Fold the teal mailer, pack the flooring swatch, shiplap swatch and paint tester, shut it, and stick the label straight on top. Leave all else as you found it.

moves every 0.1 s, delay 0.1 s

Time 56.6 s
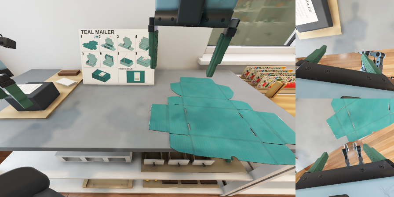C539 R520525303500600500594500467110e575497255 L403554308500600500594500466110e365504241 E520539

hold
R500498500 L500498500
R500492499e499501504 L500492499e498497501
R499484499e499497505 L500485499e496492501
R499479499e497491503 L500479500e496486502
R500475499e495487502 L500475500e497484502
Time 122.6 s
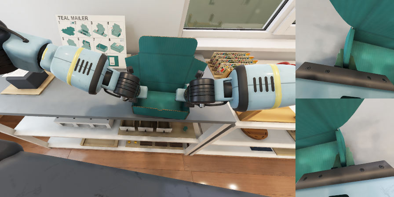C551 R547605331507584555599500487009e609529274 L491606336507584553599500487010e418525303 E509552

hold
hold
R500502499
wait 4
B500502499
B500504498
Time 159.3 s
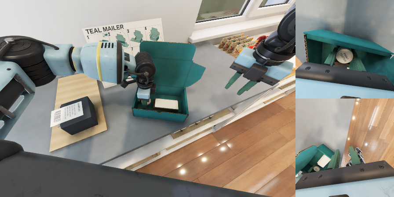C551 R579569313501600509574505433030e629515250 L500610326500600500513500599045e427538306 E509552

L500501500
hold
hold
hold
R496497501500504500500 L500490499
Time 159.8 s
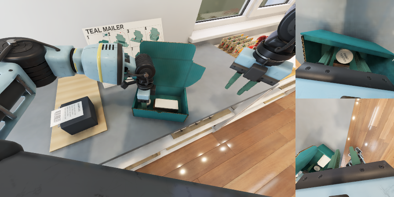C551 R579569313501600509574505433030e629515250 L500611326500600500513500599064e427538306 E509552

R492494502499508500503 L500478498e498484499
R486490503498512501500 L499463497
R482487504498516501500 L498452495500500500497
R480485505498518501500 L497446496
R479485505498519501504 L493447497499500500493
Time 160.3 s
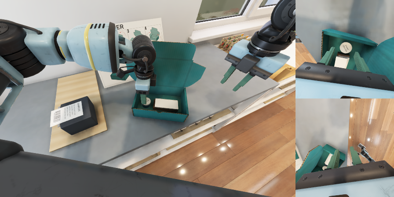C551 R571563315502600505555503417033e623511256 L500589324500600501513499599061e425527305 E509552

R479485505498519501500 L485449501
R479485505498519501500e482486510 L478450504500500500491
R479485505498519501500 L474452505e481476489
R480485507499518501500 L474454506500500501493
R482490516499518500500 L481462514
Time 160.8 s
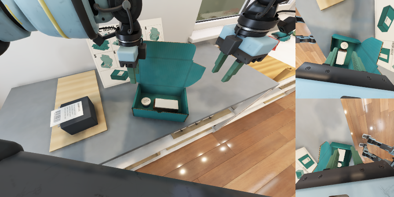C551 R560555318501600501522501402037e613504262 L488562326500600500513500599038e416515300 E509552

R484495527499518499495 L489473524500500502494
R486501539499518497500 L498489537500500504500
R488504546500516496493 L506500545500500505500
R491504539501512496500 L508505539500500504500
R495503526501509497500 L506504526501500503500
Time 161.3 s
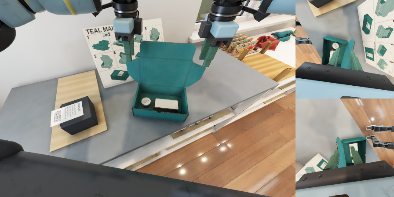C551 R552555337506600499491499400030e593505274 L487556344494600499513501599032e427513301 E509552

R497501512 L503502512
R499500504 L501500504501500500497
L500500501501500500497
hold
hold
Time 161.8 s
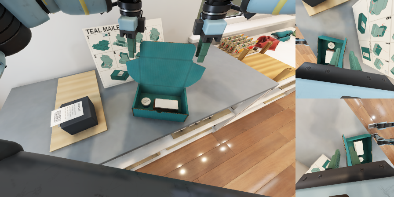C551 R551555340507600499487500401030e590506277 L488556348493600501513500599029e430514302 E509552

hold
R501510500 L500510500
R501519501499500500497 L499520500499500500500
R502523501 L498524501
R501521501499500500471 L498521501499500500471
R501513500e500503501 L499513499
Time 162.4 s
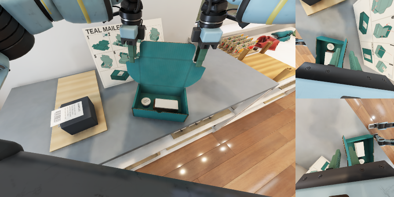C551 R552563341507600498487499401020e591510278 L487564348493600500513501599029e429518303 E509552

R500504500 Le500499500
hold
R500500500500502500500 L500499500500499500500
R500501497501510500500 L500500498501491500500
R499500495501519499500 L500499495501481500500
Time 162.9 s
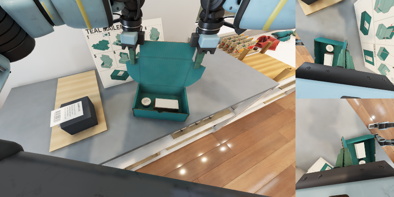C551 R552565340506600498484499401002e591509277 L487566348493600499511502599002e428518303 E509552

R498500494501526499500 L501499493501473500500
R497500494500531500500 L502499493500469500500
R496500494500533500500 L503499494500467500500
R495500494500534500500 L503499494500466500500
R495500495500534500500e497493498 L504499494500466499500
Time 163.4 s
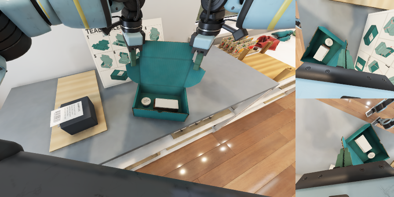C551 R551565337505600496436500424002e592507276 L488566344493600497457500590002e427517303 E509552

R495500496500534500500e495492498 L504499495500466499500e499494499
R494500497500534500500 L505499496500467499500e500494498
R494500497500534500500 L505499496499466499500e500497499
R494500498500534500500 L505499497499466499500e501496499
R494500499500533500500 L505499498500467499500
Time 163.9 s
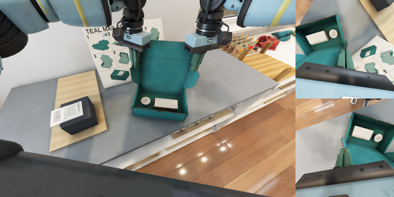C551 R547564335501600493403500477002e589504275 L491566341497600494412500547002e428514302 E509552

R495500500500529500500 L505499498500470500500
R497501500501523499500 L504500499501476499500
R499503496507514499500e511494493 L501501496506486498500
R500505491514506498500e523493487 L498503491513495497500
R501508487519502497500e530496484 L497505487519499497500
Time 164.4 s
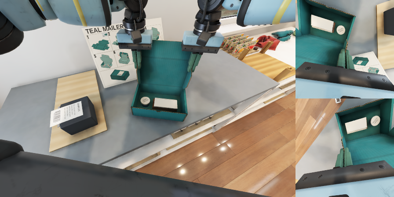C551 R545565334500600500402500517002e593501272 L493567340500600500400500508002e424511300 E509552

R501510486522501497500e531500484 L497507486522500497500
R500512486523501497500e528505487 L497510487523500497500
R500514487522502497500e522508491 L497512488522500497500
R500516488522501497500e517509494 L497513489522500497500
R500517490522501496500e512514500 L497514489522500497500
